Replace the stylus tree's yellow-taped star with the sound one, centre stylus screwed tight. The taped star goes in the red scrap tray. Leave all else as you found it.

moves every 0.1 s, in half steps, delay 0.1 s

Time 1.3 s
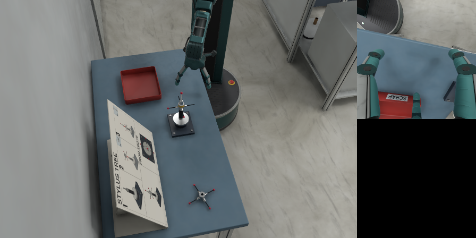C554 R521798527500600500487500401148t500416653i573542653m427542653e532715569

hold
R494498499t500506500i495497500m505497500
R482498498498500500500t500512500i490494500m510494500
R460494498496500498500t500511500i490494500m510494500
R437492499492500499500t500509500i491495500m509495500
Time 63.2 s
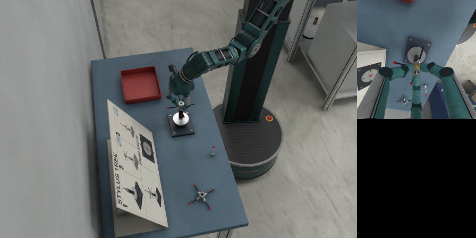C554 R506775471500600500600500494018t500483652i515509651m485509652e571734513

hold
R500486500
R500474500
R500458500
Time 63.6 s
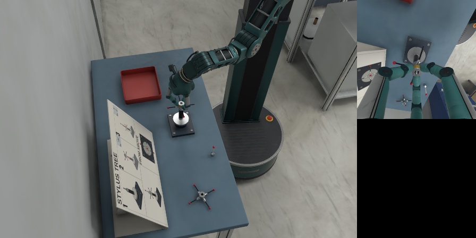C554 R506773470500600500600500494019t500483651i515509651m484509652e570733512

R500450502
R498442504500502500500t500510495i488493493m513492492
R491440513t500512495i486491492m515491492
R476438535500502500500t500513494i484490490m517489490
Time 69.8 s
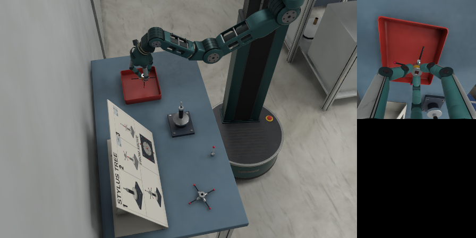C554 R463792525501600500599499483018t500483652i515509651m484509651e538763534

Rt500509496i489492494m511490494
Ri489492494m511490494
R502500500i489492494m511490494
Ri489492494m511490493
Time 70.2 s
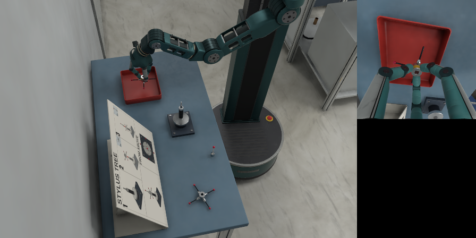C554 R463794525500600500599500483019t500483652i515509652m484509652e539764534

Ri489492494m511490493
R500502500i489492494m511490493
R500508500i489492494m511490493
R500520500i489492494m511490493
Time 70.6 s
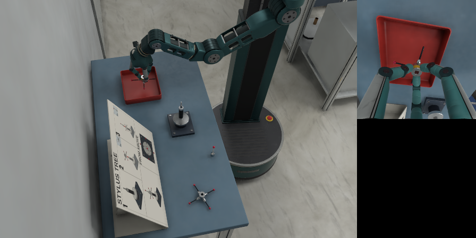C554 R463794525500600500599500483019t500483652i515509652m484509652e539764534

R500534500i489492494m511490493
R502542500i489492494m511490493
R500538500i489492494m511490493
R500532500i489492494m511490493
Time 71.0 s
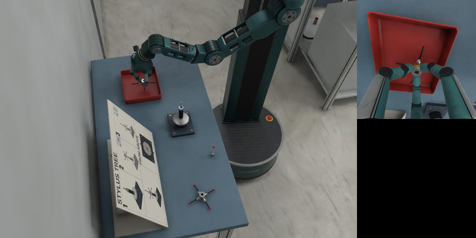C554 R463801525501600500599499483019t500483652i515509652m484509652e541766534

R500524502i489492494m511490493
R500514500t500507497i492494496m508493496
R500506500t500502499i498498499m502498499
Rt500499500i501500500m499500500
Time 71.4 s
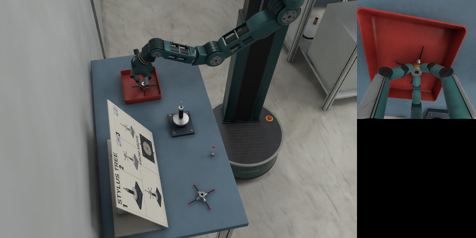C554 R463806525500600500599500483020t500482652i516509652m484510652e542768535

Rt500499500i501501500m499501500
Rt500498500i502501500m499501500
Rt500498500i502501500m498501500
Rt500493500i505503500m494503500
Rt500492500i507504500m491505500
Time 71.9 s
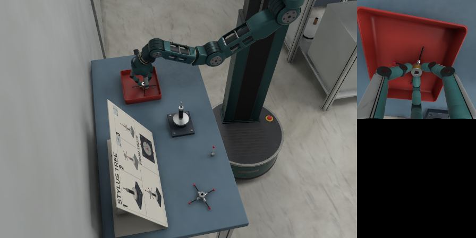C554 R463806525500600500599500483025t500480652i518510652m482511652e542768535

Rt500493500m494504500
hold
hold
hold
R502496500
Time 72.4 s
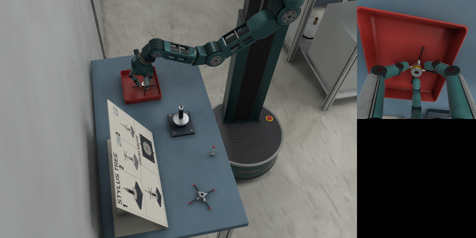C554 R463806525500600500599500483041t500471652i525514652m475515652e542768535

R502488500
R500478500
R500462500
R500452496
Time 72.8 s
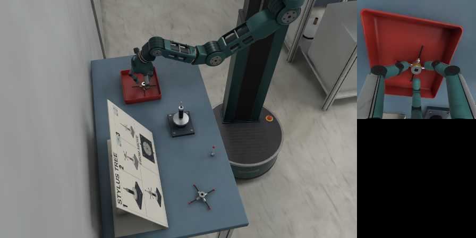C554 R463801525500600500599500483041t500471652i525514652m475515652e541767535

R506450479
R511452458
R517458438
R518464428
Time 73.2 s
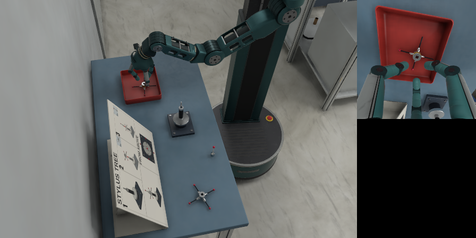C554 R465791517500600500599500483041t500471652i525514652m475515652e540763530

R517472434
R514480448
R510486465
R506490479
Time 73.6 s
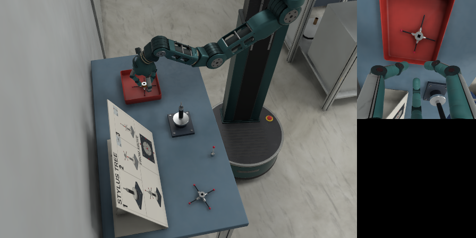C554 R468787506500600500599500483041t500471652i525514652m475515652e540761524

R503496492
hold
hold
R500500500
B501500501
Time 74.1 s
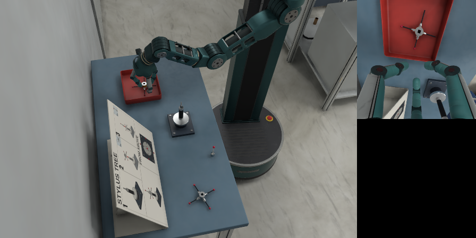C554 R469786504500600500599500483041t500471652i525514652m475515652e540760522

B506500506
B517500515
B530501526
R503502490 B542501536
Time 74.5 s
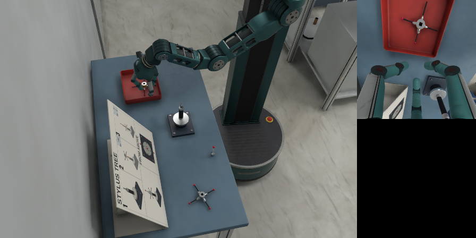C554 R471786494500600499599499487041t500471652i525514652m475515652e542760513

B552502543
B559503549
B564503555
R502498498 B566503556
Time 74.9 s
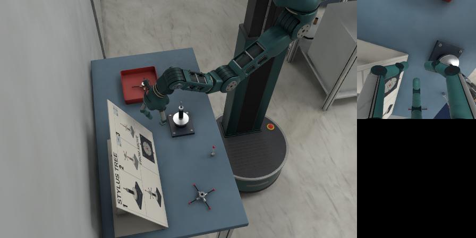C554 R487786450500600500600500501041t500471652i525514652m475515652e554760480

B566503556
B563503554
B558503549
B550502543
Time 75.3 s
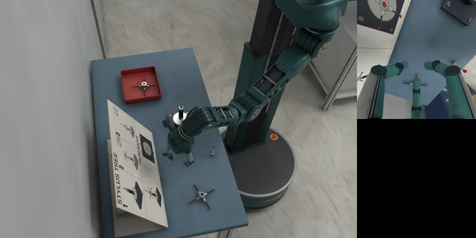C554 R511786405500600500599500517041t500471652i525514652m475515652e573760446

B541502534
B529501524
R497498506 B516501513
R495498509500500500500
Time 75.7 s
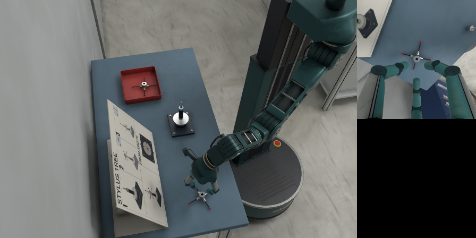C554 R526786384500600501597500525041t500471652i525514652m475515652e584760431

hold
hold
hold
hold
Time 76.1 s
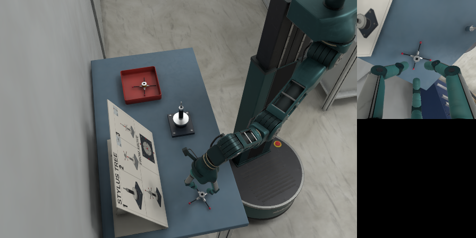C554 R525786386500600500597500525041t500471652i525514652m475515652e583760431

hold
hold
R498500502
hold
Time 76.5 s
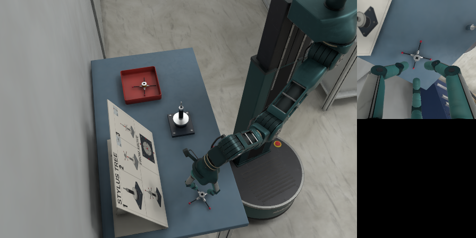C554 R525786386500600501597500525041t500471652i525514652m475515652e584760431

hold
R502502500500504500500t500498500i502501500m499501500 B500500500
R500506500500510500500
R502512502500520500500
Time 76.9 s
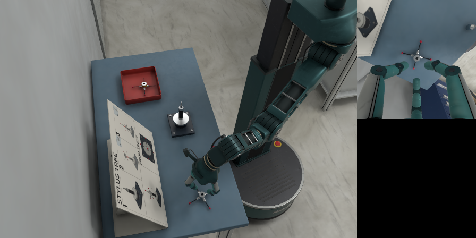C554 R525787386500600501597500523042t500470652i525515652m474515652e584760431

R502514502500528500500
R502518502500534500500
R502520502500538500500
R502520502500538500500
